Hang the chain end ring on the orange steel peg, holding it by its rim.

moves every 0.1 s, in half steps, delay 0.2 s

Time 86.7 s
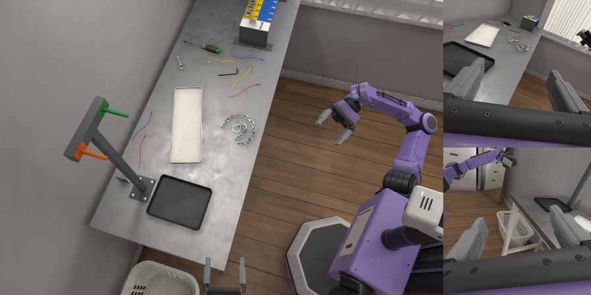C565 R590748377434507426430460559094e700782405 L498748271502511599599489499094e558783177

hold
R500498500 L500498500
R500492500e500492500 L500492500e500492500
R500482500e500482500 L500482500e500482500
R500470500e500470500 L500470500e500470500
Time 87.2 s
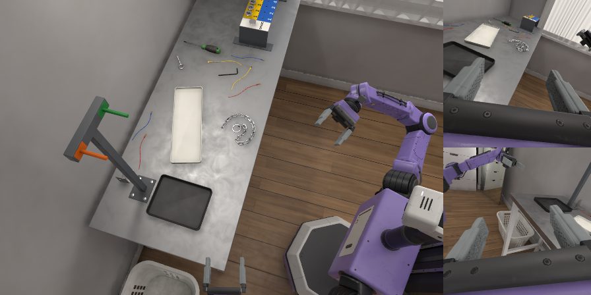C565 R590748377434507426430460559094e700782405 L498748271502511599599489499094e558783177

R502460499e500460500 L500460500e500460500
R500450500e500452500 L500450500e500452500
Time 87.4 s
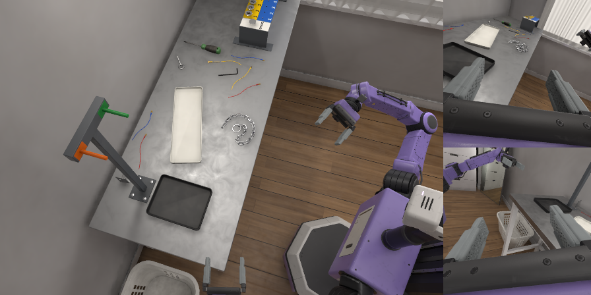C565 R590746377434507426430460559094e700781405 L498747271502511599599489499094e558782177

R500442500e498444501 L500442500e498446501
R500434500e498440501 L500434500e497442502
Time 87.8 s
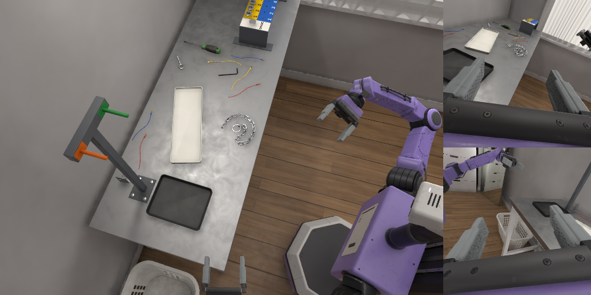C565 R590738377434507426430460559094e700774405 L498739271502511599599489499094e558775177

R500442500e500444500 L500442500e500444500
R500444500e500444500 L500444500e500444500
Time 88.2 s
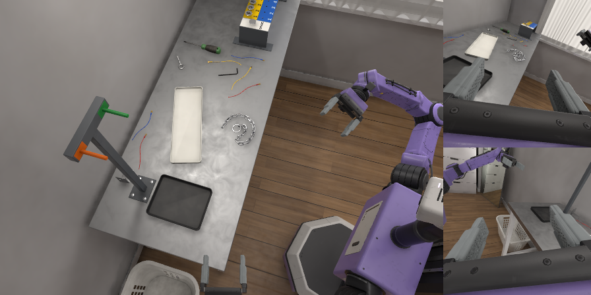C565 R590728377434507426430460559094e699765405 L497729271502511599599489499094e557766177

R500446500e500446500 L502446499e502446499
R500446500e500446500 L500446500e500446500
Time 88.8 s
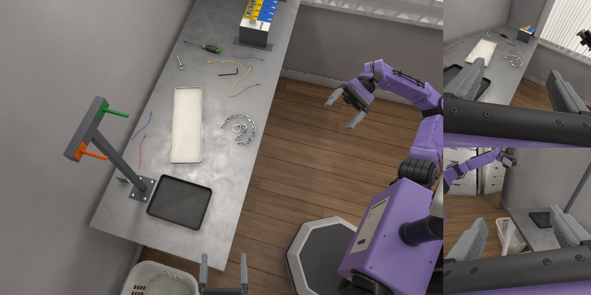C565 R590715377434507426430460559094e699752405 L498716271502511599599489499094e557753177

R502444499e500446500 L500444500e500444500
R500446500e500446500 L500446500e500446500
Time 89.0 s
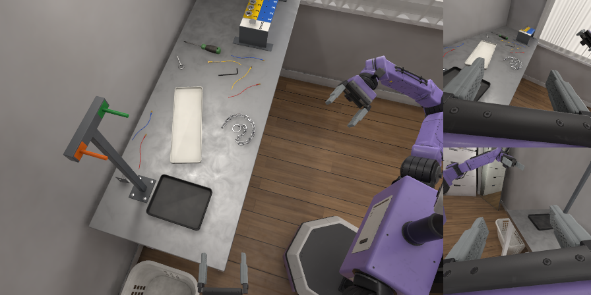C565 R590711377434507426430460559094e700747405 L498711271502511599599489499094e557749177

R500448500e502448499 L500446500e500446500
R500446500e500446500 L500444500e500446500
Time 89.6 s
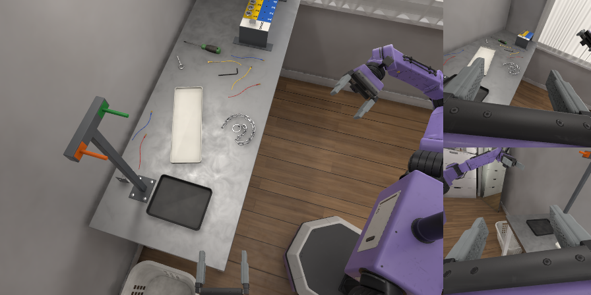C565 R590698377434507426430460559094e700734405 L497698271502511599599489499094e557735177

R500448500e500446500 L500448500e502448499
R500446500e500446500 L500446500e500446500
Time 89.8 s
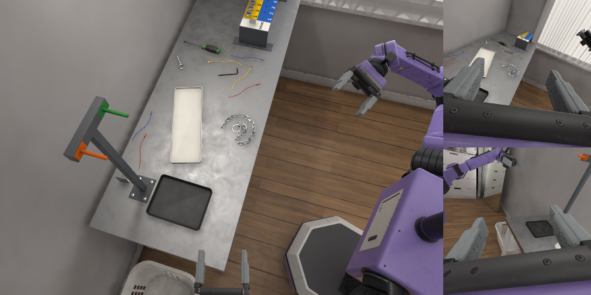C565 R590694377434507426430460559094e699730405 L497694271502511599599489499094e557731177

R502446499e500446500 L501446502e500446500
R502446499e500446500 L501446502e502446499
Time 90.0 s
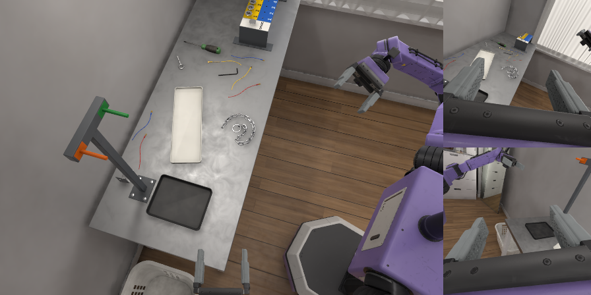C565 R590690377434507426430460559094e699726405 L497690271502511599599489499094e557727177

R500446500e500446500 L500444500e502444499
R500446500e500446500 L502444499e502444499
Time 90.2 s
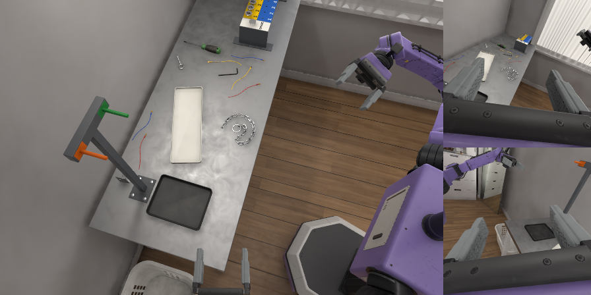C565 R590685377434507426430460559094e700722405 L497686271502511599599489499094e557723177

R500448500e500446500 L502448499e502446499
R500454500e503450498 L500456500e503448498
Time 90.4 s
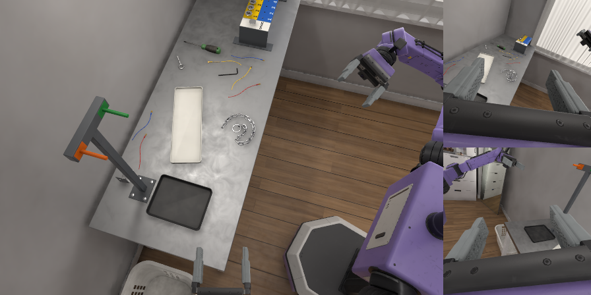C565 R590681377434507426430460559094e700717405 L498681271502511599599489499094e557718177

R500464500e503458498 L500466500e505456497
R500476500e503472498 L500476500e503470498
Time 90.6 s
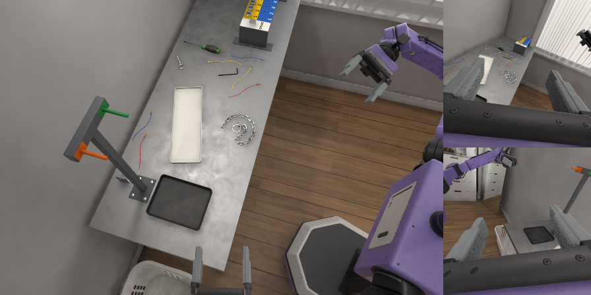C565 R590677377434507426430460559094e700713405 L498677271502511599599489499094e558714177

hold
hold
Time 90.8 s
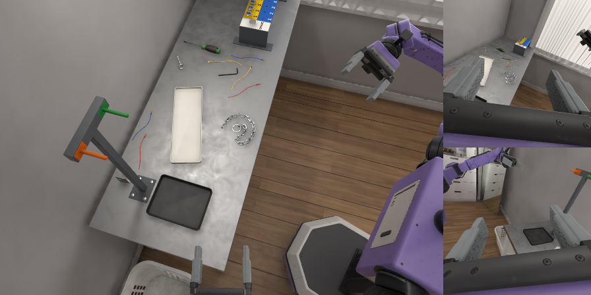C565 R590674377434507426430460559094e700709405 L498675271502511599599489499094e558710177

hold
hold
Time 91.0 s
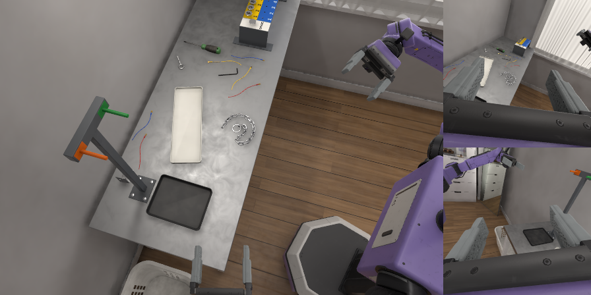C565 R590673377434507426430460559094e700708405 L498674271502511599599489499094e558708177

B501500498
B506500489
B514500473
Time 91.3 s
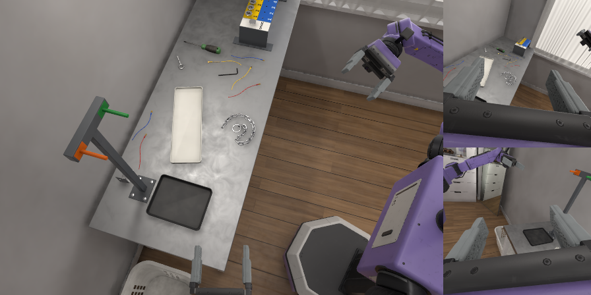C565 R590673377434507426430460559094e700708405 L498674271502511599599489499094e558708177

R499502506 L497502507 B523499456
B531498443
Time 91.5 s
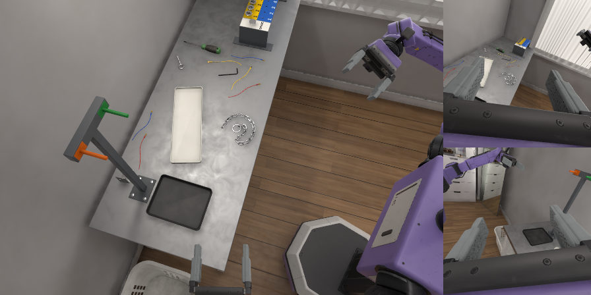C565 R591673378433507426430460560094e701708404 L497673273503511599599489498094e556708178

L497502512 B535498435
L499500508 B537498432
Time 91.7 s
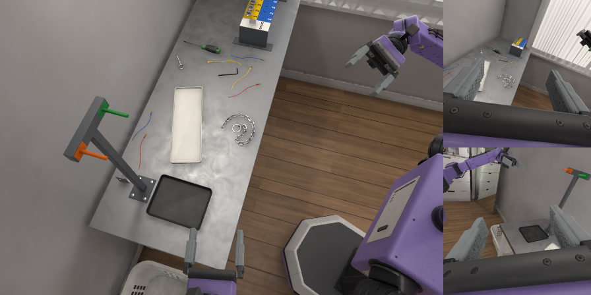C565 R593673383428507431434460564094e704708403 L493673284509511599599489492094e546708186

R503498500 B536498432
B534498437
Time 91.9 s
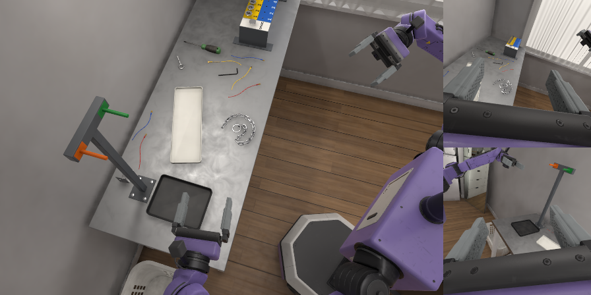C565 R597673393422507438441460570094e710708401 L488674305519511598598489482094e531708201

B528498448
B521499462
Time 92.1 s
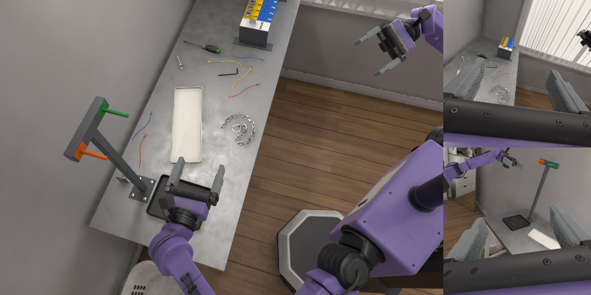C565 R602673402416507446448461576094e716708399 L485674326529511595595489472094e517708218

L502498494 B512500479
R502496491 L501496488
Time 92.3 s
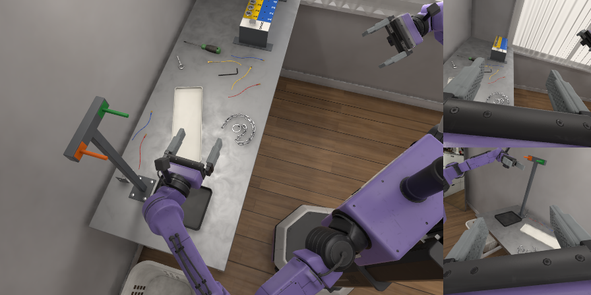C565 R607673409412507454455461580094e720708396 L484674343537511592593489464094e507708233

R500496490
hold
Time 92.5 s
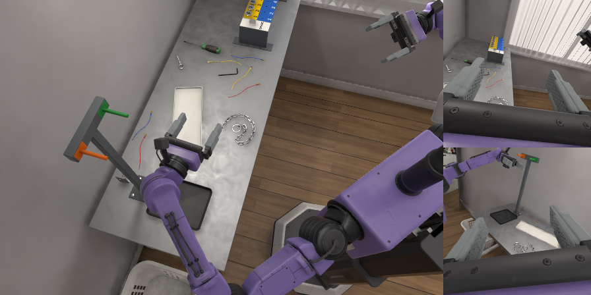C565 R610673413410507457458461582094e722708395 L484674352540511591591489461094e503708239

hold
hold
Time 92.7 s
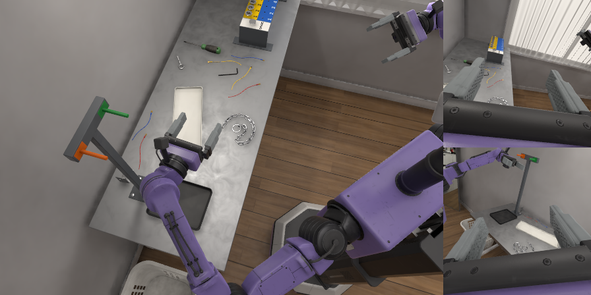C565 R610673412410507457458460582094e722708395 L484673350540511591591489461094e503708239

hold
hold
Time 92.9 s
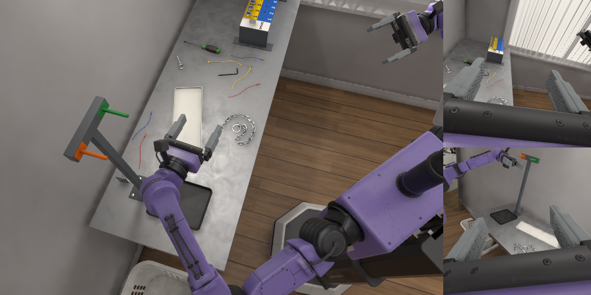C565 R610673411410507457458460582094e722708395 L484673350540511591591489461094e503708239

hold
L504516508503504517500
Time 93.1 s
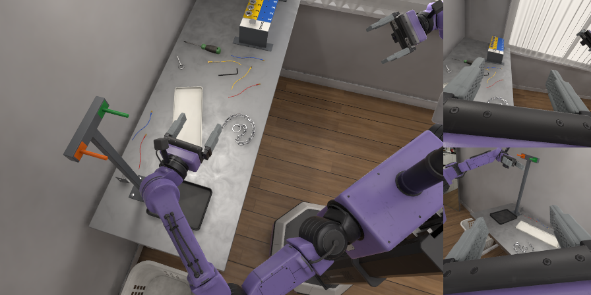C565 R610673412410507457458461582094e722708395 L484674350540511591591489461094e503708239

L506532519504506532500
L509544526506510543500
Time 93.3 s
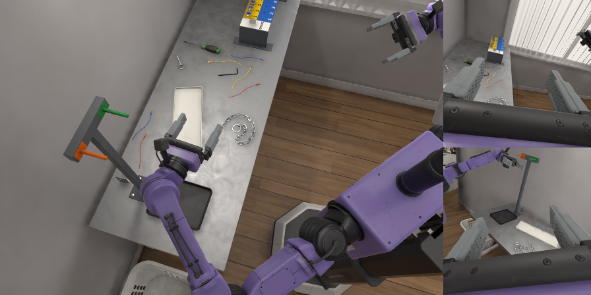C565 R610673412410507457458460582094e722708395 L484673350540511591591489461094e503708239

L510548527507512549497
L510550527508514550500
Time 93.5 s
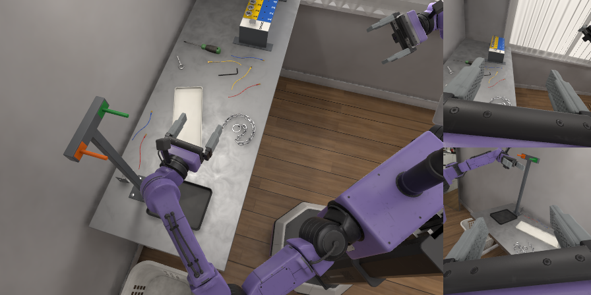C565 R610673412410507457458460582094e722708395 L484675351540513591591495460094e503708240

L510550527507514552500
L510550527508514550500
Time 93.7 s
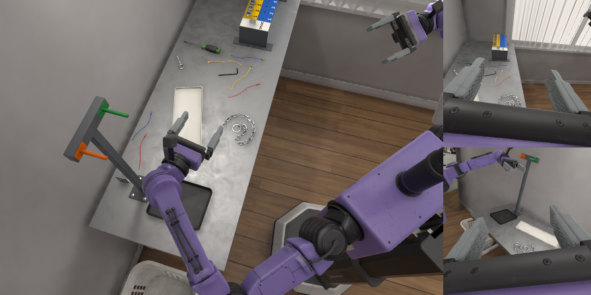C565 R610673412410507457458460582094e722708395 L485679353541516590590508457091e502708240

L512550528507516549497
L512550528507516549500
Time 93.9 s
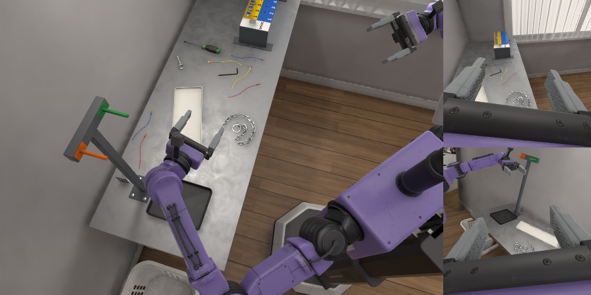C565 R610673412410507457458460582094e722708395 L486683355542520588586521454091e502707241

L510550527507518549500
L510550527508518550500
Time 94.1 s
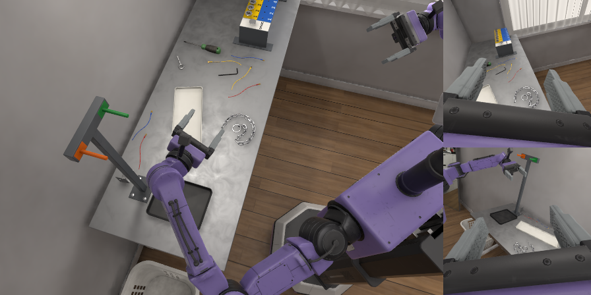C565 R610673412410507457458460582094e722708395 L487687358543524587580534451088e501707242

L510552527508520550500
L510550527508522547500
